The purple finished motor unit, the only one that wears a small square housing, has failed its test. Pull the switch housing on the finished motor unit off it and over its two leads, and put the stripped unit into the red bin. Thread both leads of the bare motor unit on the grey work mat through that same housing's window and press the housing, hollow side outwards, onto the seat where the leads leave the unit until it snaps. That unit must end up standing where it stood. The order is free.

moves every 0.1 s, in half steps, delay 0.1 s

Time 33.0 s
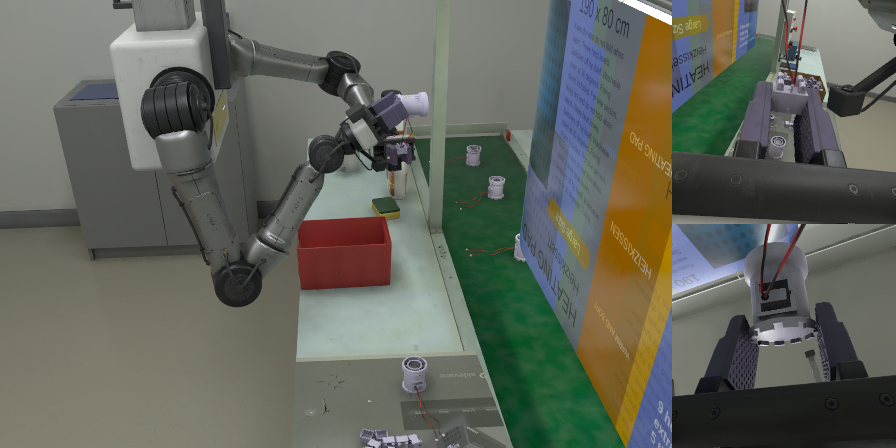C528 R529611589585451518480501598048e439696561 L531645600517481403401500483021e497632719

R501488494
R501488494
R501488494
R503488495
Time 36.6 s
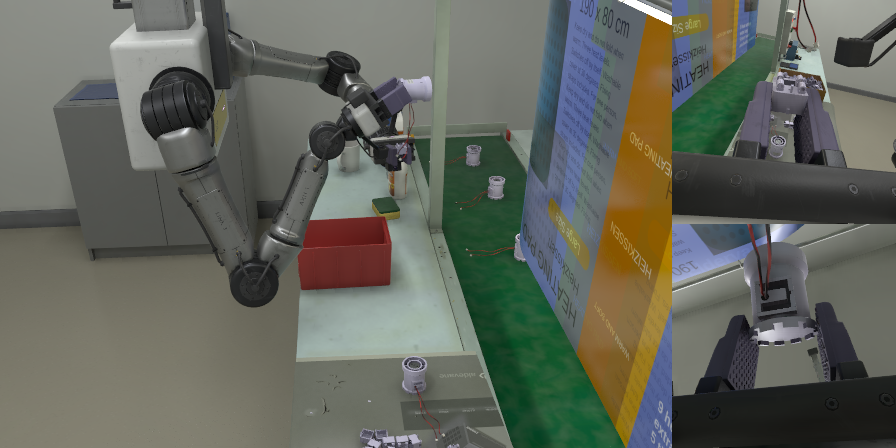C528 R529602584585450518480502598048e449693555 L530646600517481403401500483021e497632719

hold
hold
hold
hold
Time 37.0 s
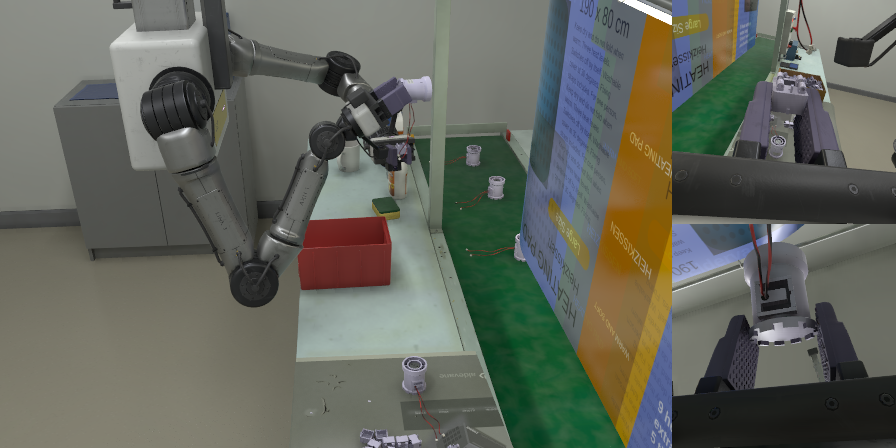C528 R529602584585450518480502598048e449693555 L530646600517481403401500483021e497632719

hold
hold
hold
hold
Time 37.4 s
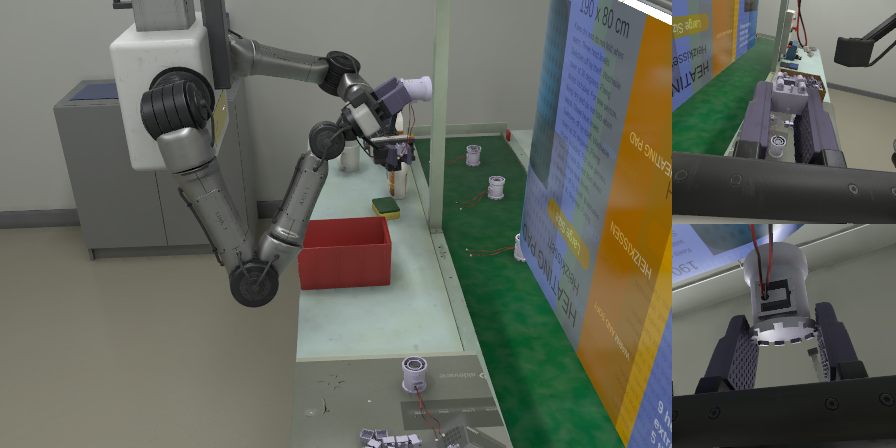C528 R529602584585450518480502598048e449693555 L530646600517481403401500483021e497632719

hold
hold
hold
hold
